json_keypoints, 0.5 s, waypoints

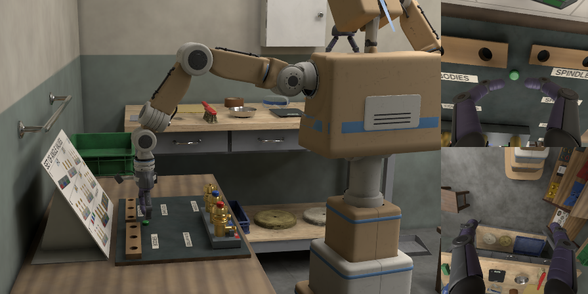R 393 -114 452, 0 0 -100, 0 100 0, 126, tips 0 -74 146, 0 74 147. L 31 718 36, 0 0 -100, 100 1 0, 31, tips 0 24 130, 0 -23 131. Base. Camera -1484 967 609, 93 -29 -23, -30 -95 1
{"right": {"points": [393.4, -113.2, 572.3, 393.1, -186.6, 452.5, 393.1, -40.5, 452.0], "thumb": [0.0, -74.4, 146.1], "index": [0.0, 73.6, 146.7]}, "left": {"points": [31.2, 718.1, 156.5, 56.2, 718.4, 36.4, 5.6, 718.1, 36.6], "thumb": [0.0, 24.0, 129.8], "index": [0.0, -23.2, 130.8]}, "base": [0.0, 0.0, 0.000]}

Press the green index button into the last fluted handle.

{"right": {"points": [393.2, -113.3, 572.2, 393.1, -186.8, 452.5, 393.1, -40.7, 452.0]}, "left": {"points": [30.5, 718.4, 139.0, 55.1, 718.6, 19.1, 7.0, 718.2, 18.9], "thumb": [0.0, 21.0, 129.8], "index": [0.0, -20.7, 130.8]}, "base": [0.1, 0.0, 0.000]}
